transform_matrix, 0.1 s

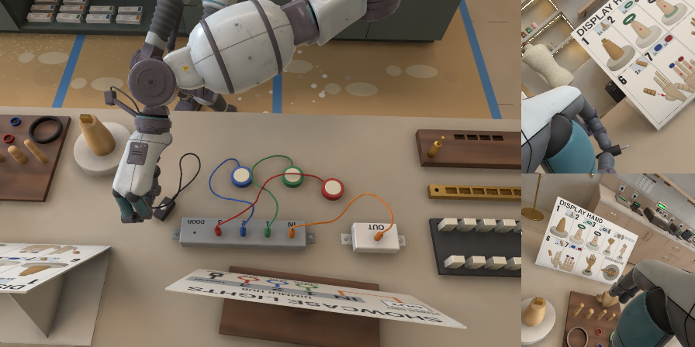R 597 72 322, 0 0 -100, 100 0 0, 119, tips 21 -14 152, 30 130 154, 6 130 155. L 781 416 84, 25 15 -96, -94 -21 -28, 0, tips 24 -42 133, 28 -67 136, 9 -56 78. Camera 975 750 820, -44 -20 -88, -42 91 0
right matrix: 0.000 1.000 -0.001 0.597 1.000 0.000 0.001 0.072 0.001 -0.001 -1.000 0.322; gripper: 0.119; thumb: 0.021 -0.014 0.152; index: 0.030 0.130 0.154; middle: 0.006 0.130 0.155
left matrix: 0.247 -0.937 0.246 0.781 -0.965 -0.214 0.153 0.416 -0.091 -0.275 -0.957 0.084; gripper: 0.000; thumb: 0.024 -0.042 0.133; index: 0.028 -0.067 0.136; middle: 0.009 -0.056 0.078

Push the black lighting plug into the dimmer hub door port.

right matrix: 0.000 1.000 -0.001 0.597 1.000 0.000 0.000 0.072 0.000 -0.001 -1.000 0.322
left matrix: 0.101 -0.953 0.287 0.779 -0.943 0.000 0.332 0.440 -0.316 -0.304 -0.899 0.098; thumb: 0.028 -0.056 0.127; index: 0.030 -0.054 0.128
